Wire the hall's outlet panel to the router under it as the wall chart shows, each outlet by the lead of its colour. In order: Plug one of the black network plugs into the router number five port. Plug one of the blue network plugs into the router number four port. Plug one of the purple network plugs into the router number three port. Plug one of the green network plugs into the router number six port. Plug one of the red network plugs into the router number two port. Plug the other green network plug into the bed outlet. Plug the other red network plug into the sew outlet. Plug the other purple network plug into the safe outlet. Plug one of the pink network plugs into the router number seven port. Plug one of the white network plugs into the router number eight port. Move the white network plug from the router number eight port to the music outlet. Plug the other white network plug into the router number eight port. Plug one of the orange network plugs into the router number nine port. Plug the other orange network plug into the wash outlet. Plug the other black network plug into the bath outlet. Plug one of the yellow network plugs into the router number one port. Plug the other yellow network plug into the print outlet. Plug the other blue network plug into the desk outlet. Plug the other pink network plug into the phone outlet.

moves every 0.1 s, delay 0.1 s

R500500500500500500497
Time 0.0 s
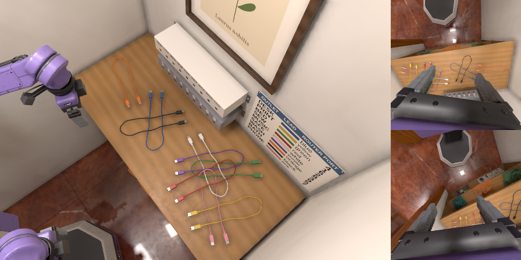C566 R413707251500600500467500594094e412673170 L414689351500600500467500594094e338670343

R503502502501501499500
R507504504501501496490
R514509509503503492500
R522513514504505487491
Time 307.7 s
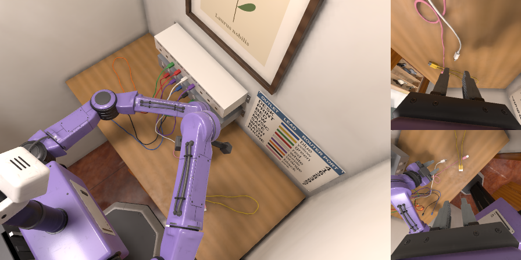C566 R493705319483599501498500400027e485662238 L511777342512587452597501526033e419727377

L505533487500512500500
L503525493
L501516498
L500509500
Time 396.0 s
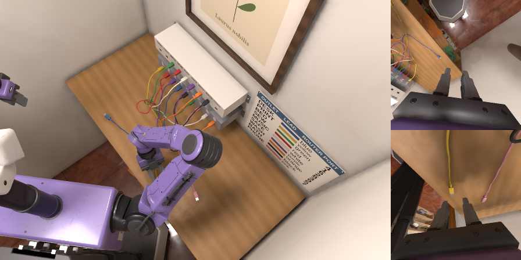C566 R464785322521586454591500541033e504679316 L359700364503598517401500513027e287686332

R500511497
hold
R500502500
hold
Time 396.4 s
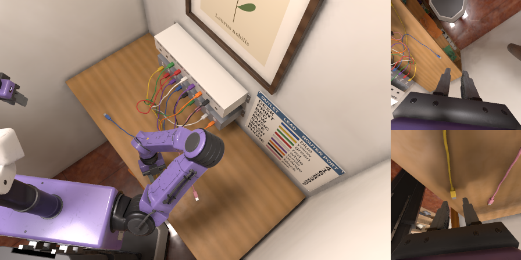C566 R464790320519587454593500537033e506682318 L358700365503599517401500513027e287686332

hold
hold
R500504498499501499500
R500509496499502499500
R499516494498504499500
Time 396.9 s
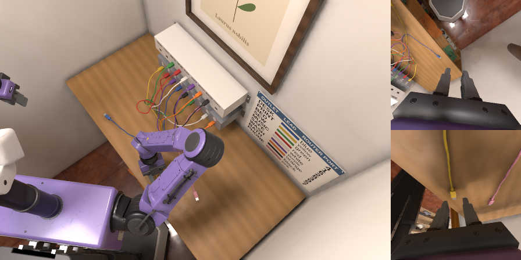C566 R464790320519587454593500537033e505682318 L358700365502598517401500513027e287686332

R499522494498505499500
R499523495498504499500
R500521497
R500514498
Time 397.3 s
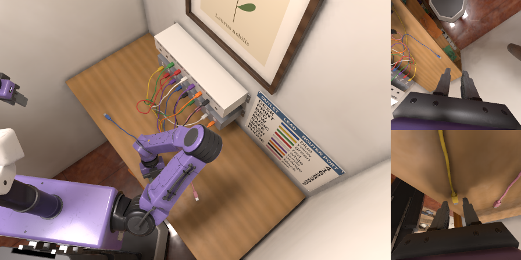C566 R463797318518585451595499533033e505687324 L359700365502598517401500513027e287686332

R500509499
R500504500
hold
hold
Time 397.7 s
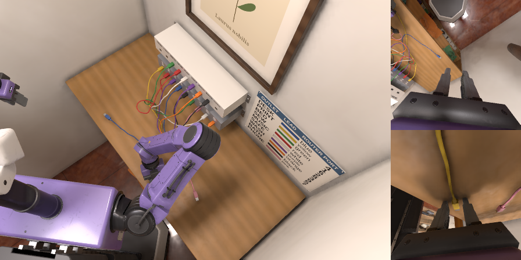C566 R463801317517585450595499532033e504690326 L358700364502598517401500513027e287686332

R500500500500500500467
hold
hold
hold
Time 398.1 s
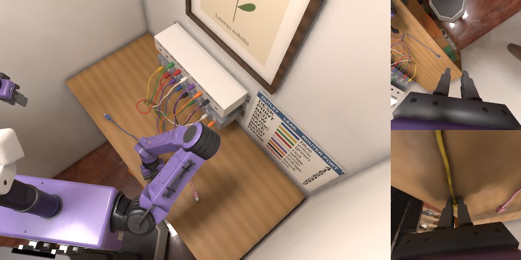C566 R463801317517585450595499532014e504690326 L358700365502598517401500513027e287686332

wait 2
R500497500
R500492500
R499482502
R497473505500498500500
R490466514500493500500
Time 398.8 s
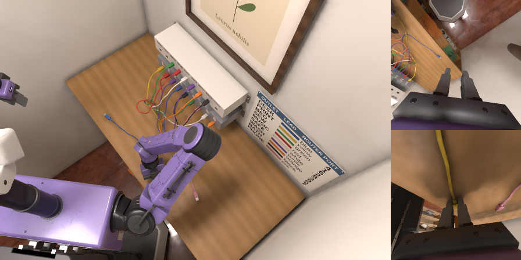C566 R463799317517585450595499532014e505688324 L359700365502599517401500513027e287686332

R484464524500488500500
R477466536500482500500
R472469544500479500500
R468475548500477501500
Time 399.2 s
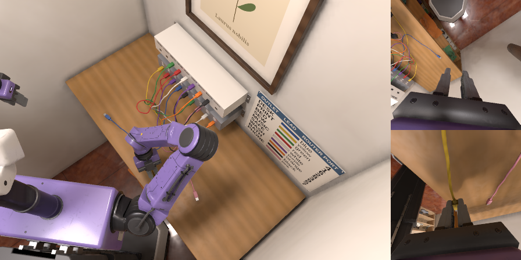C566 R459786325523586454590499544014e500682323 L359700364502598517401500513027e287686332

R466480549500476501500e453492521
R466486550500476501500e452495521
R466488551501476501500
R465490551501477501500
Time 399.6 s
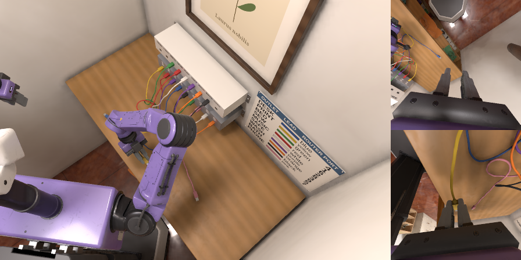C566 R448779342535585462574500567014e484678331 L359700365502598517401500513027e287686332

R465490551501476501500
R466490551501476501500
R466490551501476501500
R466490552501476500500
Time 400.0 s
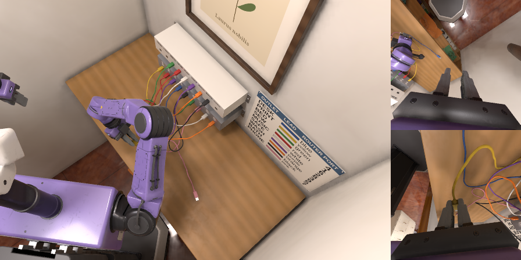C566 R436775361544586474552500586014e469679336 L358700365502599517401500513027e287686332

R467489552501476500500
R471487551501476500500
R478484549501476501500
R487481546500476501500
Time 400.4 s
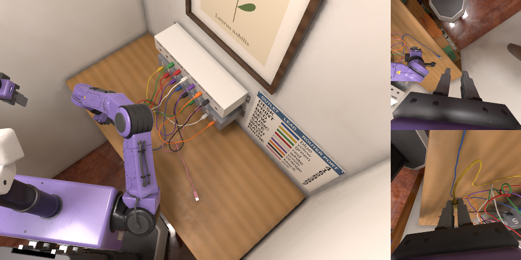C566 R425771379549586487525500597014e454683339 L358700365502598517401500513027e287686332

R494478545500476501500
R498476545501476500500
R500475545501476500500
R504473544501476500500
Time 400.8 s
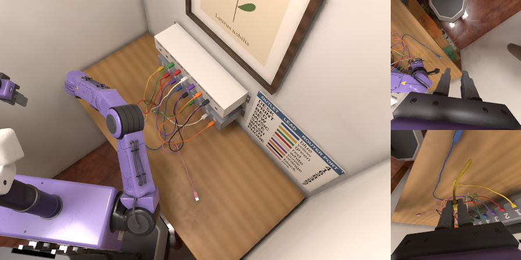C566 R421763395550587501496501600014e449684339 L359700365502598517401500513027e287686332

R510472542501476500500
R522469541501477500500e512491496
R533468540500478500500
R542466539500479500500
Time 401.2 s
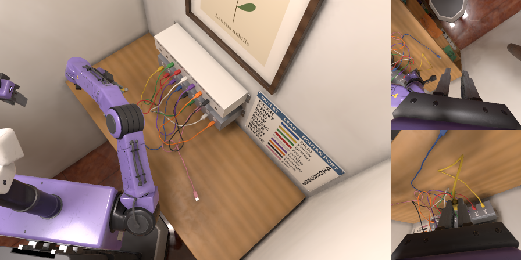C566 R424754410547587516467500595014e450683339 L358700365503598517401500513027e287686332

R546467538501480500500
R548472536501483500500
R549478534501486500500
R548488532500490499500
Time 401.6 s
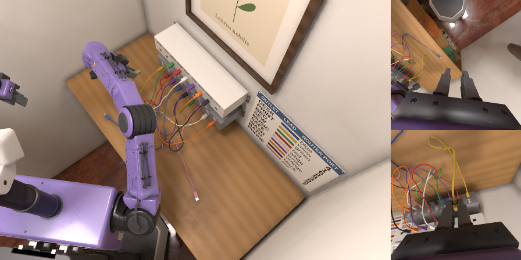C566 R440742424541587527445500584014e460680338 L358700365503598517401500513027e287686332

R546498530500493499500
R539507526
R532512523
R521512516
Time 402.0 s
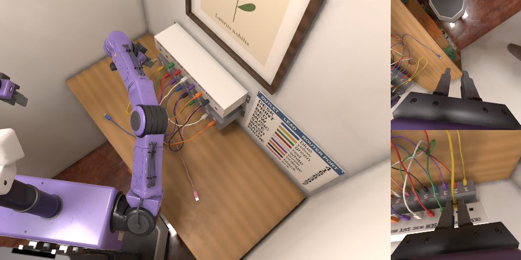C566 R457740434539587531437500578014e467684340 L359700365503598517401500513027e287686332

R513509510
R506504505
hold
hold
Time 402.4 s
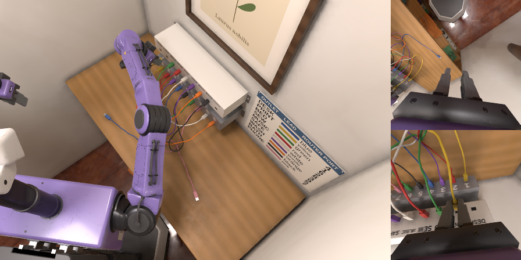C566 R463744439539586531437500578014e468688342 L359700365502598517401500513027e287686332

hold
hold
hold
hold
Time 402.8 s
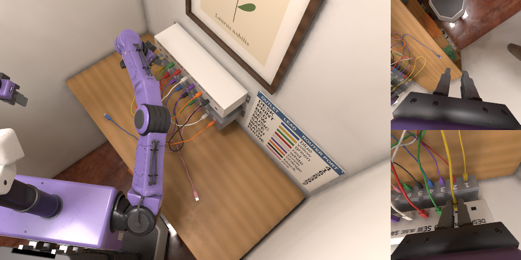C566 R463744439539586532437500578014e468688342 L358700365502598517401500513027e287686332

R500500500
hold
hold
hold
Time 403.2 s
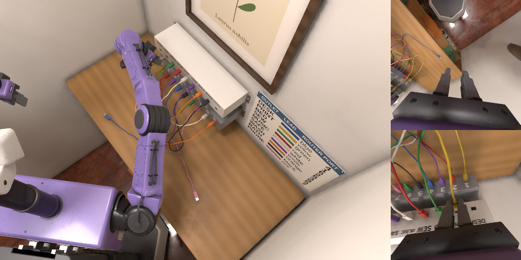C566 R463744439539586532437500578014e468689342 L358700365502598517401500513027e287686332

hold
hold
hold
hold
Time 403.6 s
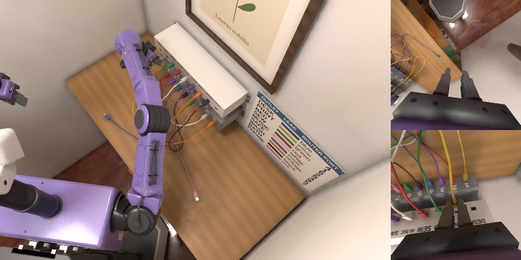C566 R463744439539586532437500578014e468689342 L358700365502598517401500513027e287686332

R502501501
R505501502
R509501505
R511501507501500500500
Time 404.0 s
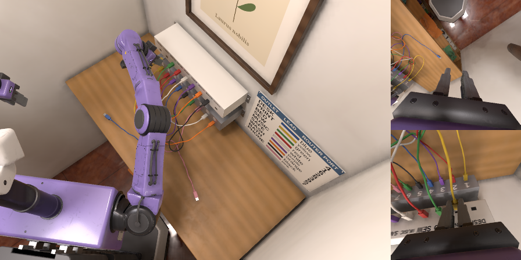C566 R463744439539586531437500578014e468689343 L358700365503598517401500513027e287686332

R512501508
R512500509501500499500
R513501510501500498500
R514501511502500498500
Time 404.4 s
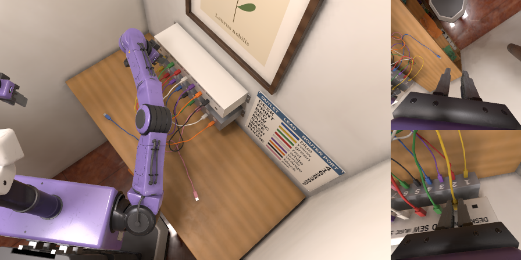C566 R467744441539586532437500578014e469691344 L358700364503598517401500513027e287686332

R514501511
R512501510
R508501507
R505501504501500499500
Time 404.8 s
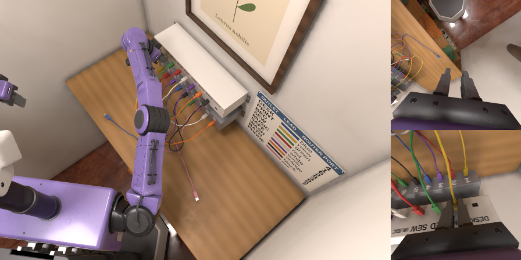C566 R468744442539586532437500578014e468693345 L358700364503598517401501513027e287686332

R501500501501500500500
R498500498500500500500
R498500497500500500500
hold
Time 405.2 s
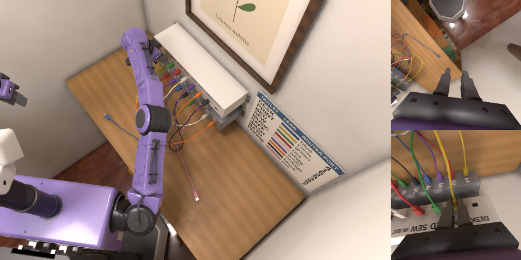C566 R468744442539587532437500578014e469692344 L358700365503598517401500513027e287686332

R498500498
hold
hold
R497500498500500501509 L499500499
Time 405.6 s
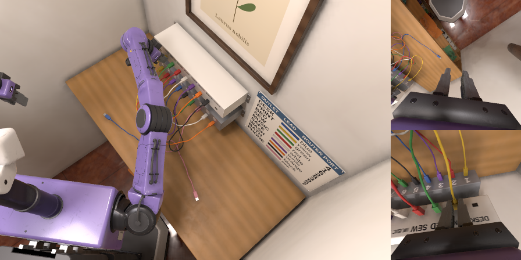C566 R468744442539586532437500578014e469691344 L359700365502599517401500513027e287686332

hold
R497500498499500501513
hold
R499498499
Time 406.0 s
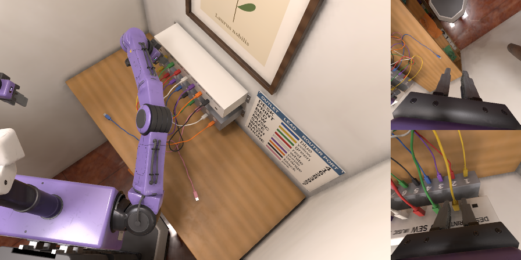C566 R467744442539587532437499578027e469691344 L358700364502598517401500513027e287686332

R498495498
R497490495
R490482490 L501500500
R483475485
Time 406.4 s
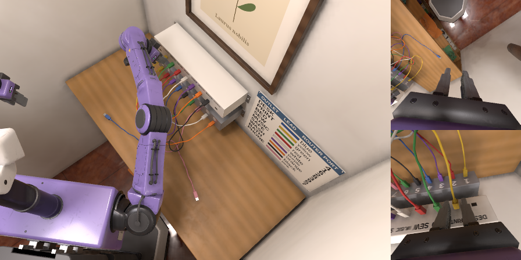C566 R466742441538587532437500578027e469690343 L358700365502599517401500513027e287686332

R476472481500498499500
R474476480501495499500
R474488481501489499500
R476500484502484499503
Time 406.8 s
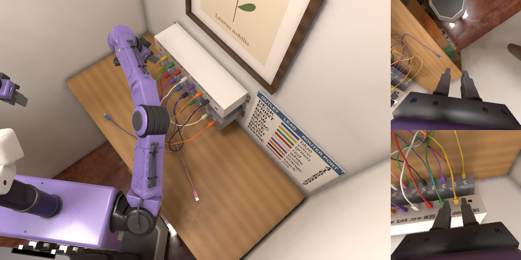C566 R458733435538586534434500575027e468683339 L358700365503599517401500513027e287686332

R477509486502481498500
R478514488502479498500
R477515488502478498500e515492490
R477516488502478498503
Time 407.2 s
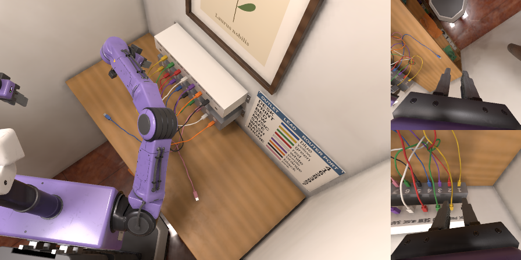C566 R450736430531584544418500558030e473678334 L359700365503599517401500513027e287686332

R476516488503478499500
R476516488503478499500
R476516488503478500500
R477516487503478499500
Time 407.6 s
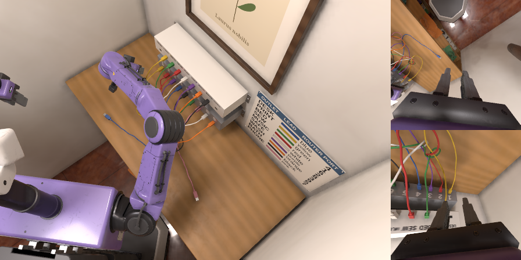C566 R441742426519582554406500534033e479676331 L358700365503599517401500513027e287686332

R476517487503477500500
R476518487503477500500
R476518487503477500500
R476519486504478500500
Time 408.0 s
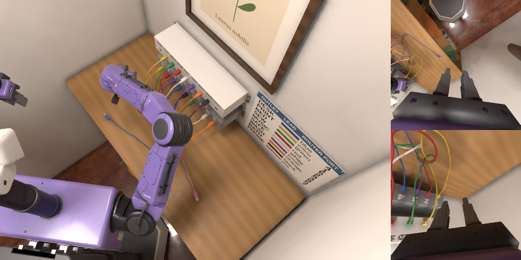C566 R432748422504580561400500506033e484677330 L358700365503598517401500513027e287686332

R476520486504478501500
R475520485503478501500
R475521486503478501500
R475523485503478501500
